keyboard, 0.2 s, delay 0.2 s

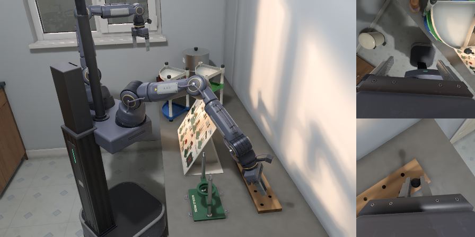R 324 847 888, 45 87 -19, -38 0 -92, 22. L -244 492 1792, 0 100 0, 72 0 -70, 110. Base. Camera 936, -1 49 87, 100 3 0

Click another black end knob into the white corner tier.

R> a3 r34 w29 q2 x22
